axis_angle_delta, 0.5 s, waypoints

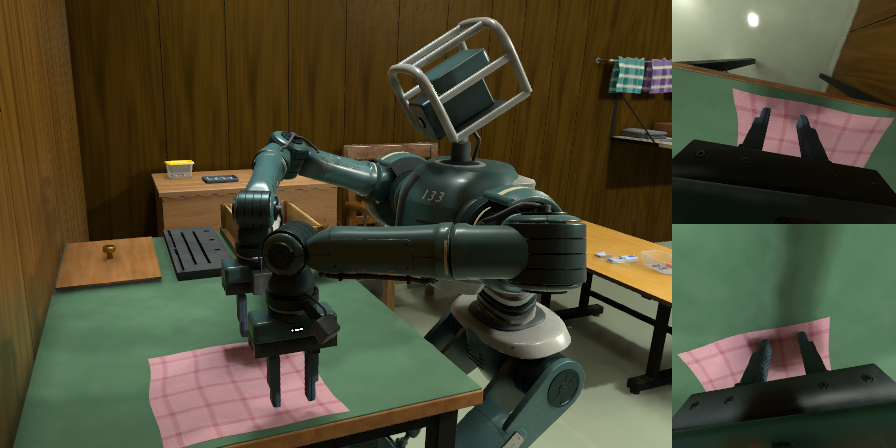R 464 83 35, 0 0 -100, -100 1 0, 38. L 463 299 35, -1 -1 -100, 100 -1 -1, 38. Base. Camera 648 946 458, -34 -90 -26, -94 35 2

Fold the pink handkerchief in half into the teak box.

right position: 4.4 0.0 -0.8; rotation: 0.05 0.05 1.00 0.8; gripper: 4.3
left position: 4.1 0.1 -0.7; rotation: -0.26 -0.17 0.95 0.8; gripper: 4.3
base: 0.0 0.0 0.0
